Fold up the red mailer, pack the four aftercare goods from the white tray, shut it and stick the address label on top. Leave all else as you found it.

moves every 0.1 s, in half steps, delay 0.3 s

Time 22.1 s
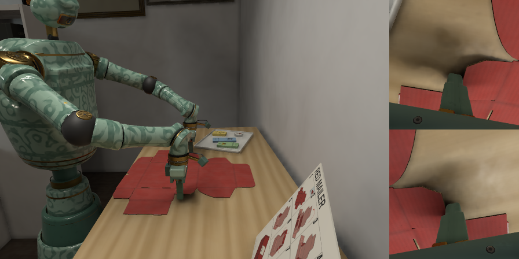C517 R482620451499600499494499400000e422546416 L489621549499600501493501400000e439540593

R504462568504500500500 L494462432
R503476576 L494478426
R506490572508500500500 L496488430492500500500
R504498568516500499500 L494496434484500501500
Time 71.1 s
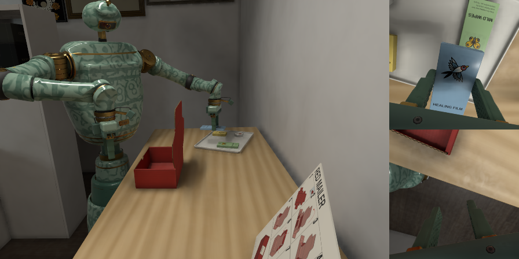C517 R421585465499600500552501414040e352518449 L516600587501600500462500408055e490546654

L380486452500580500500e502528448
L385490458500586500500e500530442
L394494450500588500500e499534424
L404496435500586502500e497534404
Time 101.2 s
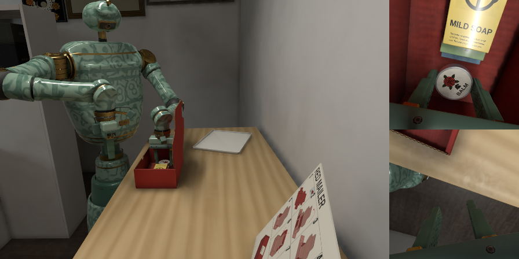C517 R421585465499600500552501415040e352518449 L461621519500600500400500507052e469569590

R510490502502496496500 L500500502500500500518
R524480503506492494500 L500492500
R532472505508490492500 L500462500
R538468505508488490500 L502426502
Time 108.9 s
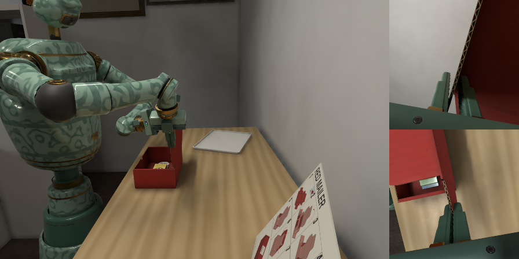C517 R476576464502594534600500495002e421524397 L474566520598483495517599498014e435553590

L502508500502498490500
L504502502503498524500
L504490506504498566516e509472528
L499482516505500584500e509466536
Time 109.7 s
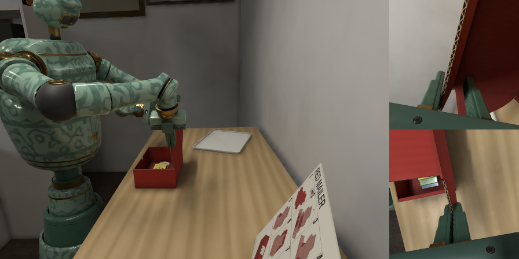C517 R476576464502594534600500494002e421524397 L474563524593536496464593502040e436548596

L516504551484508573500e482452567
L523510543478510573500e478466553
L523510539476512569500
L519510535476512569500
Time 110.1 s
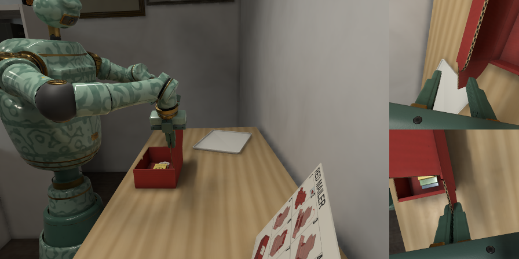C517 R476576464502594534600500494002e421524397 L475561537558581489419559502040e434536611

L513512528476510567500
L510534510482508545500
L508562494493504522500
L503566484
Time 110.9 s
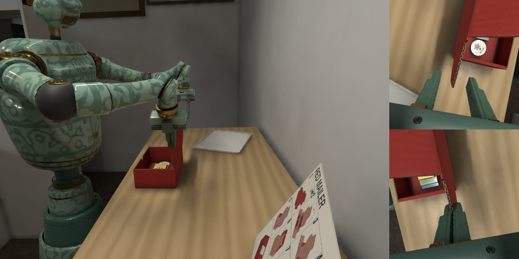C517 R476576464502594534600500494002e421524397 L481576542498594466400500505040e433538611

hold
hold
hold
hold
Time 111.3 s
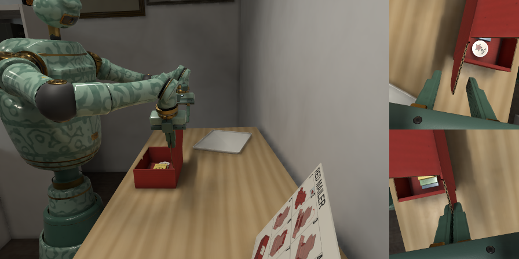C517 R476576464502594534600500494002e421524397 L481577542499594466400500505040e433539611

L500498498
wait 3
L500500500500500500460
R500500498
L498498500e504484506
L498498500e508464512
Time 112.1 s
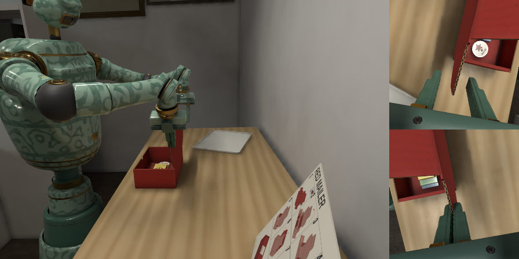C517 R476576464502594534600500494002e421524397 L481577541499594466400500505040e433539610

Le508454514
Le508450514
Le510450510
Le508452508
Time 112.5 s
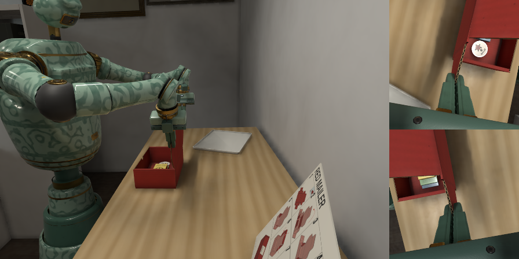C517 R476576464502594534600500495002e421524397 L481577541498594466400500505002e434533613

R498502500500502500500 L498498500500496500500e506460506
R494500502500510500500 L496498500500490500500e500476508
R488500502500524500500 L490498500500476500500
R480502505500548500500 L480498499500452500500
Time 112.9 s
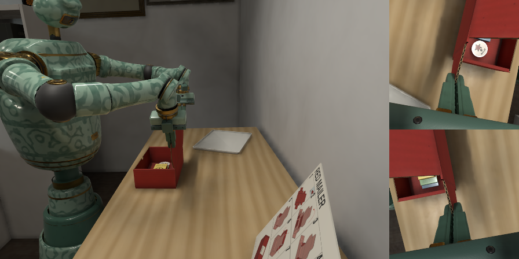C517 R476576464502594534600500494002e421524397 L481577541499594466400500505002e435523615

R474500509500566500500 L472498495502434500500
R472500513500574500500 L470498491502426502500
R473500517500576500500 L472500487500424502500
R475500523500576496500 L473502483500424498500
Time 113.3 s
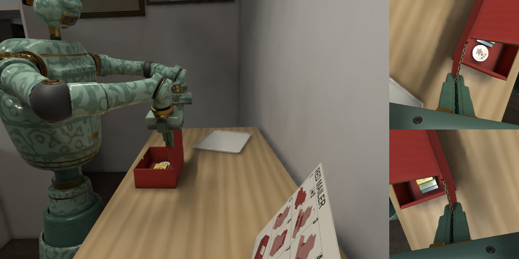C517 R473576465512594532594499467002e417523393 L478577541509594466403501477002e433520619

R475500525500574494500 L473502479500424498500
R477502527500572492500 L475502475498426496500
R481504529502570488500 L477504473496430492500
R483504529505568484500 L477506473494434488500
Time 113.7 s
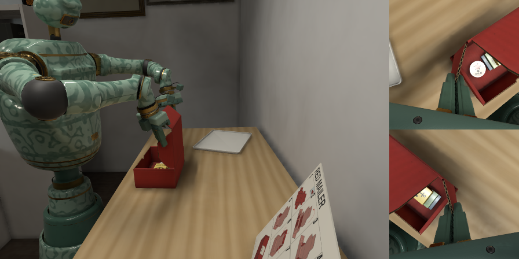C517 R467577469529593521560499420002e418521394 L472577538528593476432502427002e434518617

R481506529505562480500 L475508475492438486500
R479510527505552476500 L475512477491448480500
R479516521505540470500 L475516481491460474500
R475520515503526464500 L472520485495476468500
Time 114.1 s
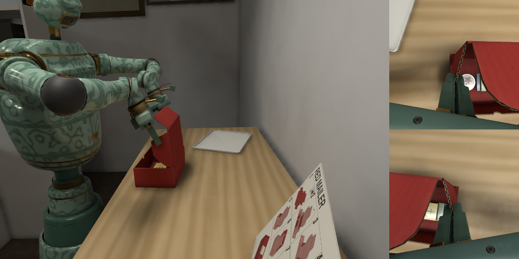C517 R462578475543590503510499400002e427521403 L467579532544589493480502402002e442518605

R472526513501516460500 L470524489497486462500
R472530511497508458500e493586534 L470530493499494460500
R474534509495502458500e469610523 L472534493503498460500e479602469
R476538507495500458500e453610516 L476536493503500460500e450634490
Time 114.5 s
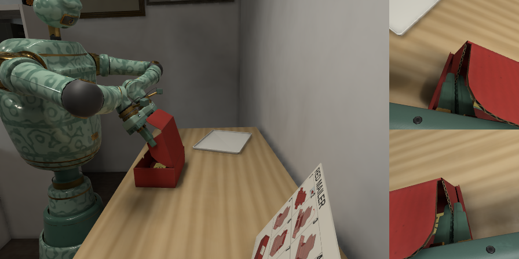C517 R457582478564577494484505401002e430529411 L461582530565576499506494400002e444525596

R476540505495498458500e448598514 L476540497505502460500e440624498
R480542503491494460500e452578510 L480544499509506460500e448588494
R482538503491492466500e462554509 L484540499511508466500e462560493
R488524504495494482500e482526505 L490522498509506484500
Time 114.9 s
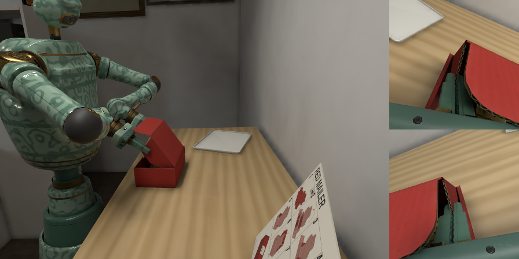C517 R452589478586551491485508401002e421551414 L456590530587549499505490401002e436549594

L496508496
hold
hold
R496504504500496502526
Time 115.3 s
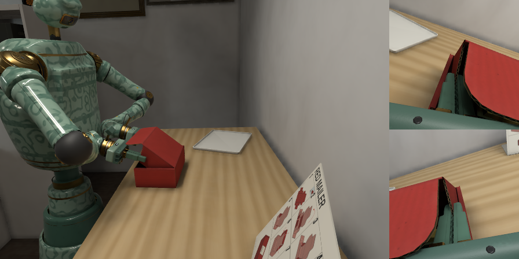C517 R449595478595530491489506401002e415559415 L453595531596529498500493400002e430558593

hold
hold
hold
R494498500498492502500
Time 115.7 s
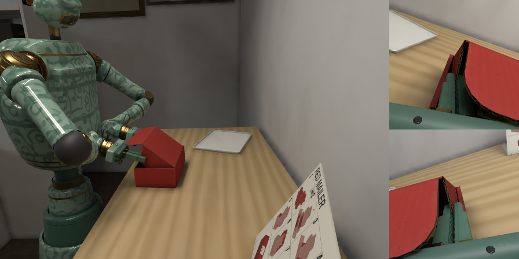C517 R449595478595530492489506401028e415559415 L453596530595531497499493400002e431557593

R478494497494472502500e507468468
R464492495492454500500e506448446
R464490493496450500500e508432442
R471490481498454500500e500422438
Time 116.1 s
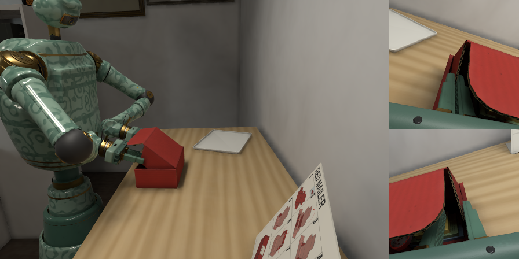C517 R447595478595531501500504400028e416556412 L453596530595531497499494400002e431557593

R482496449500464500500e477416419
R498502426496480508472e451422410
R526508431479508529500e450446432
R550514446462528547500e471474467
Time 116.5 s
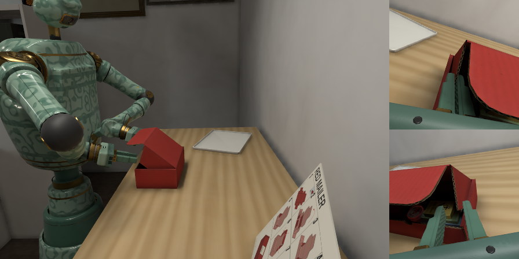C517 R440593473590531531533502405028e415539397 L453596530595531497499494400002e431557593

R563516458458532553500e502490498
R563518466458522553500e537478521
R561518482460490551500e549446524
R564518500466456547500e547422522
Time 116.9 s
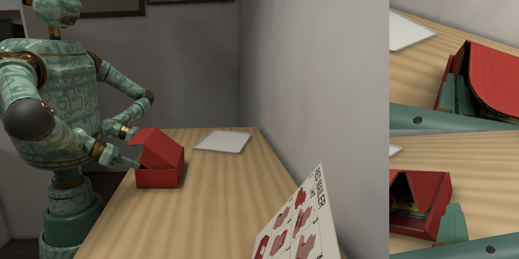C517 R450596460579561510521488403000e409532389 L453596530595531497499495400002e431557593

R570522508470438547500
R574522510472436547500
R574520510473438545500
R570516512473438543500e561470582
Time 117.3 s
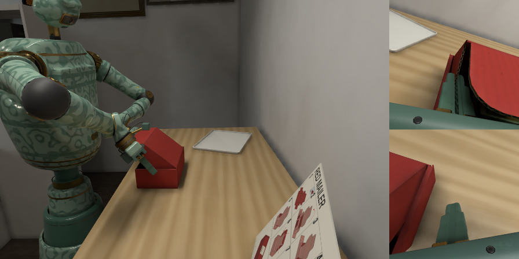C517 R464601459550586506552475418000e420517395 L453596530595531497499495400002e431557593

R561514526475440539500e553508586
R549514542479444537500e549532596
R530514567487456528500
R515512589496470514500
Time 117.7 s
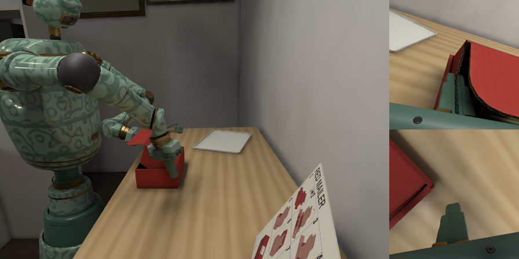C517 R480605463519598503589485456000e433511412 L453596530595531497499495400002e431557593

R505512596498476508500
R499512598500478506500
R495514598500482504500
R493518594500484504500
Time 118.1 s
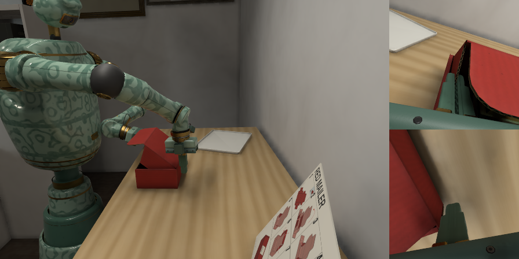C517 R485608481503600500598497483000e440519433 L453596530595531497499495400002e431557593

R490528572500488502500e500526572
R486534548 L500500500500498500526
R491524524
L500500500
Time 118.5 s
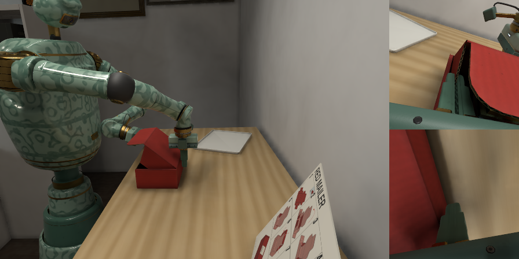C517 R483612500500600500600500495000e441525451 L453596530595531497499495400002e431557593

hold
L500498500500502500500
L484496503504520500500e509478518
L468492507508542498500e519454539
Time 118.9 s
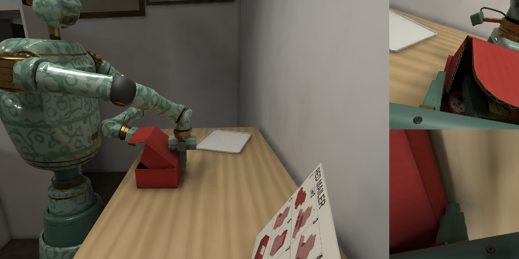C517 R482615503499600501600501496000e440527453 L453596530595531498499495400028e430557593

L462488511506552498500e525434545
L467490517502550500500e522424547
L485494544500540500500e500424574
L500498572502526504512e452436618
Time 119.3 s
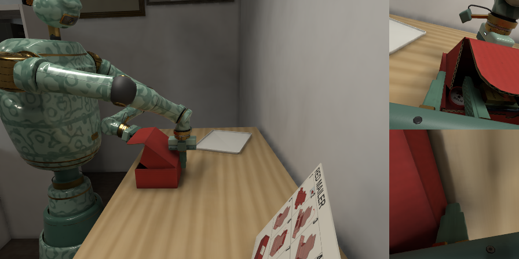C517 R482615504499600501600501495000e441527454 L447594531592530474473499404028e434549600

L520498569507496522500e430460614
L538496549515466543500e444482572
L541492535516454553500e469498533
L533488531514456554500e496496506
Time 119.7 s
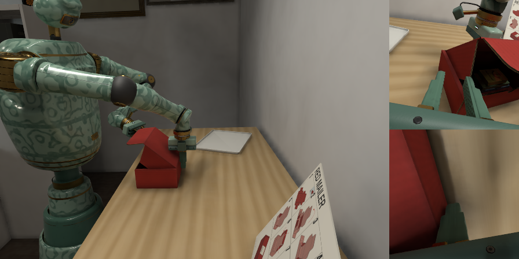C517 R482615504499600501600501495000e441527454 L447594544584538461459498409040e426535621

L523470523514466556500
L512444510512478556500
L498424496508490552500
L488416488506496550500
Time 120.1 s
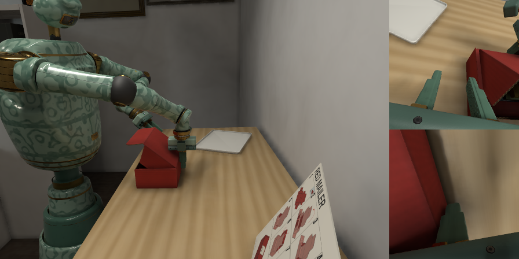C517 R482615504499600500600501495000e441527454 L455590551568573492490498400040e425532624

L486418486505500544500
L488426486505500538500
L492448492503500526500
L496480496
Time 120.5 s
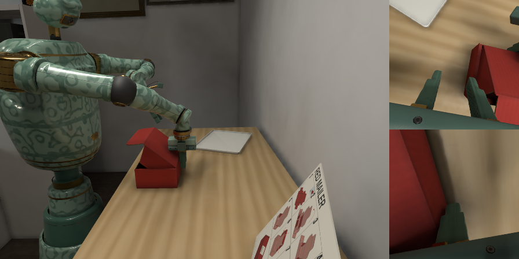C517 R482615504499600500600501495000e441527454 L453573549537593498495500400040e431515621

hold
hold
L489500462500498502500
L477500421500498504500
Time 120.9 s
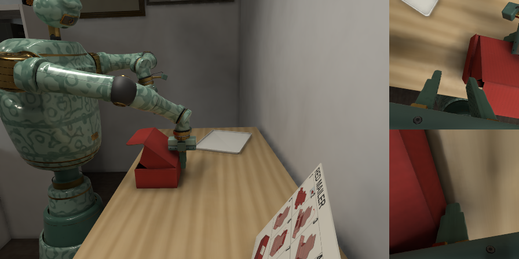C517 R482615503499600500600501495000e441527454 L452566547526596499494500400040e433508619

L469498397502500504500
L464500387500500504500
L462502383500500504500
L462508385500502506500
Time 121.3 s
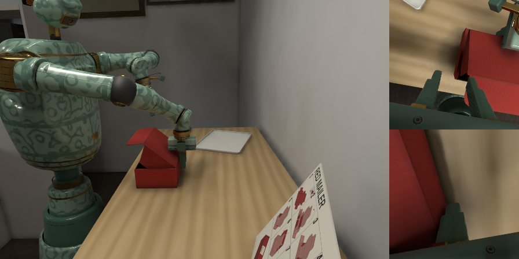C517 R482615503499600500600501495000e441527454 L448566533524597499495501400040e443505604

L469522407
L476538431498500500500e510532426
R496500500 L483558463e505552458
R494500500 L492570488496500496500e501558484
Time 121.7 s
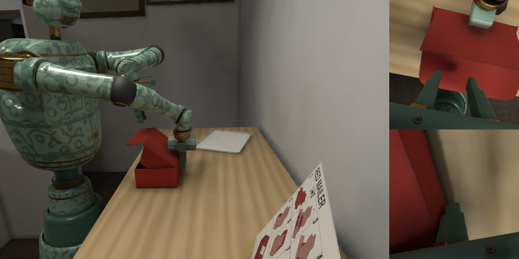C517 R482615503500600500600501495000e441527454 L441569509521598500495501400040e450503576

R494500502 L502558500496500490500e498548494
L506538500498500488500
R498502500 L512526500498500486500
R500502500 L516522501498500486500
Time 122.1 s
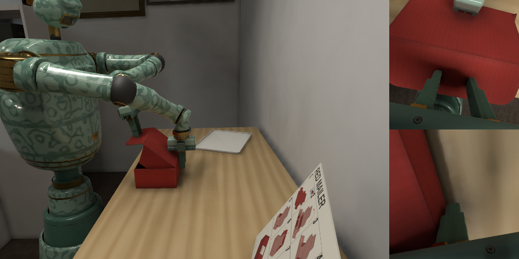C517 R481615503500600500600500495000e441527453 L439582504524597499495500400040e450514570

R500504500 L516522501499500484500
R500506500 L514524500499500482500
R500508500500500498500 L510528500498502486500
R502510500500500496500 L506530500498502490500
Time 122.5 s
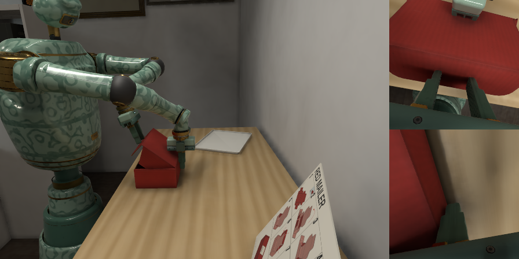C517 R481615503500600500600500495000e441527453 L441587504535594499496500400040e450517568

R502512500500500492500 L502530500
R504514500498500488500 L500530500500500496500
R506516500498500486500 L498530502500500498500
R508516500499500484500 L498530502
